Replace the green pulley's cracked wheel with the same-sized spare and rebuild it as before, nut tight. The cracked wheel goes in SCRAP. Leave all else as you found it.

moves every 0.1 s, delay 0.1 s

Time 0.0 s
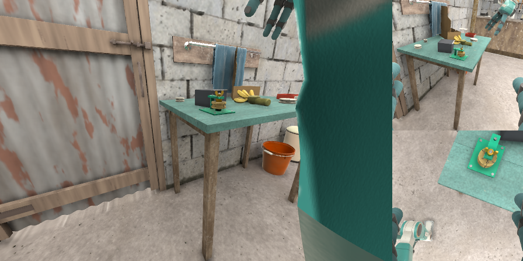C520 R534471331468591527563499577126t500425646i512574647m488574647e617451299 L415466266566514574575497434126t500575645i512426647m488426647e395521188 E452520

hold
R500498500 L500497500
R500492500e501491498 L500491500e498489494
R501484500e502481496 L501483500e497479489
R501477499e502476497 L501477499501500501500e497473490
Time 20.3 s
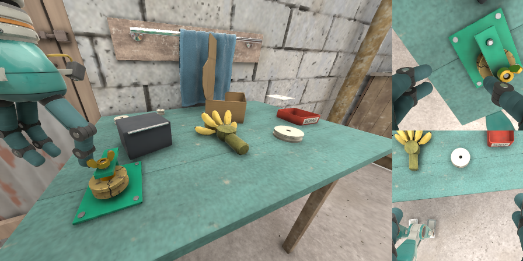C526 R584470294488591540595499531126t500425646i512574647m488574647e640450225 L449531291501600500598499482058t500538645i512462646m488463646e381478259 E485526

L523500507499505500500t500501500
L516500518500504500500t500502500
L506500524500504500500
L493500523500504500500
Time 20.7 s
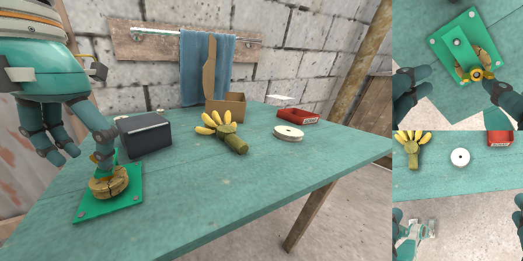C526 R584470294488591540595499531126t500425646i512574647m488574647e640450225 L457531292500600500597500475059t500538645i512462646m488463646e388480266 E485526

L483500517500504500500
L478499505501504500500
L478500494501504500500
L486500484500504500500
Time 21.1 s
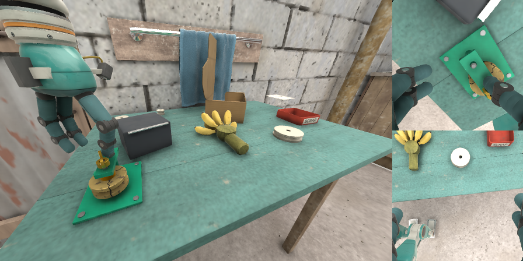C526 R584470294488591540595499531126t500425646i512574647m488574647e640450224 L452531299500600500595500469060t500539645i512462646m488463646e386479265 E485526

L497500478500504500500
L510500481500504500500
L519500488500503500500
L523500500500504500500
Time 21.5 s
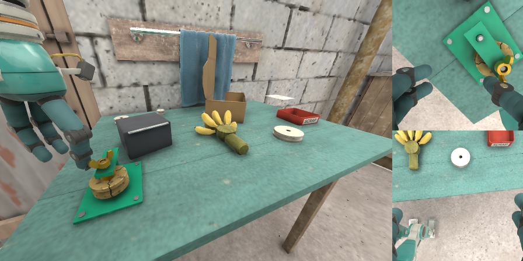C526 R584470294488591540595499531126t500425646i512574647m488574647e640450225 L450531292500600500593500463060t500539645i512462646m488463646e382478261 E485526

L522500511500504500500
L513500520499504500500
L503500523499504500500
L499500516
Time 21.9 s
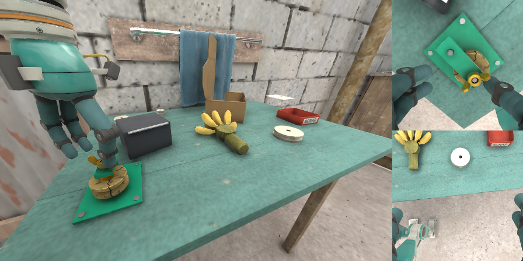C526 R584470294488591540595499531126t500425646i512574647m488574647e640450225 L458531295500600500591500458060t500539645i512462646m488463646e389480267 E485526

hold
hold
hold
L506501491501497500500t500492500i500508500m500508500
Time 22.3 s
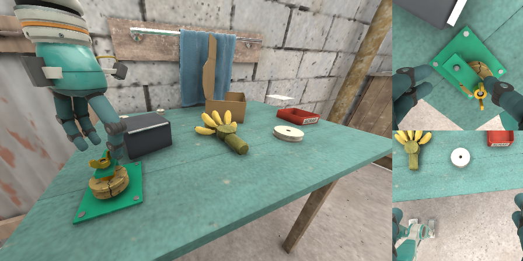C526 R584470294488591540595499531126t500425646i512574647m488574647e640450225 L458531299500600499590500456060t500539645i512462646m488463646e390480269 E485526

L511501483501493500500t500488500i500512500m500512500
L512501481500492500500t500488500i500512500m500512500
L510501485500493500500t500488500i500512500m500512500
L505503491500496500500t500489500i500511500m500511500
